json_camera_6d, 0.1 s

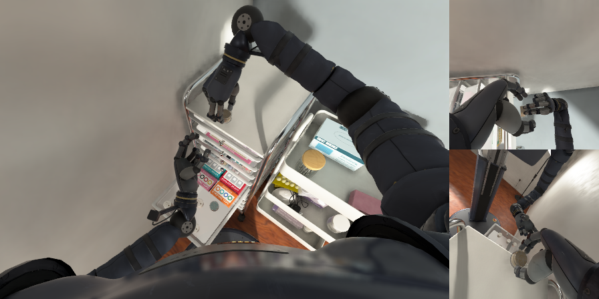R -1 -105 572, 0 48 88, -61 69 -38, 35, tips 15 20 124, 24 70 126, 7 70 125, -10 43 55, -22 42 51. L -68 -12 539, 60 -76 -26, 58 63 -52, 52, tips 15 -13 124, 23 -80 125, 7 -81 126, -10 -40 66, -21 -39 60. Camera 1423, 0 -48 -88
{"right": {"position": [-0.001, -0.105, 0.572], "rotation": [0.793, 0.535, -0.293, -0.610, 0.694, -0.383], "gripper": 0.035, "thumb": [0.015, 0.020, 0.124], "index": [0.024, 0.070, 0.126], "middle": [0.007, 0.070, 0.125], "ring": [-0.010, 0.043, 0.055], "little": [-0.022, 0.042, 0.051]}, "left": {"position": [-0.068, -0.012, 0.539], "rotation": [-0.559, -0.158, -0.814, 0.575, 0.633, -0.518], "gripper": 0.052, "thumb": [0.015, -0.013, 0.124], "index": [0.023, -0.080, 0.125], "middle": [0.007, -0.081, 0.126], "ring": [-0.010, -0.040, 0.066], "little": [-0.021, -0.039, 0.060]}}

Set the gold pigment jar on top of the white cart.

{"right": {"position": [0.002, -0.104, 0.581], "rotation": [0.797, 0.531, -0.290, -0.604, 0.697, -0.385], "gripper": 0.019, "thumb": [0.017, 0.042, 0.119], "index": [0.023, 0.058, 0.123], "middle": [0.006, 0.060, 0.122], "ring": [-0.011, 0.044, 0.055], "little": [-0.022, 0.042, 0.051]}, "left": {"position": [-0.066, -0.014, 0.543], "rotation": [-0.452, -0.249, -0.857, 0.614, 0.610, -0.501], "gripper": 0.052, "thumb": [0.015, -0.013, 0.124], "index": [0.023, -0.081, 0.125], "middle": [0.007, -0.081, 0.126], "ring": [-0.010, -0.040, 0.066], "little": [-0.021, -0.039, 0.059]}}
